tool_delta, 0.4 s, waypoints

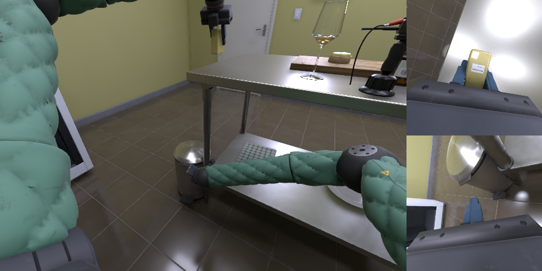R -55 659 676, -30 60 74, 82 56 -13, 0. L 66 54 823, 17 91 38, 92 -2 -38, 32. Camera 1067, 0 53 85, 100 0 0

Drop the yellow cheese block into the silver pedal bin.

R500500500 L459341514498494488469
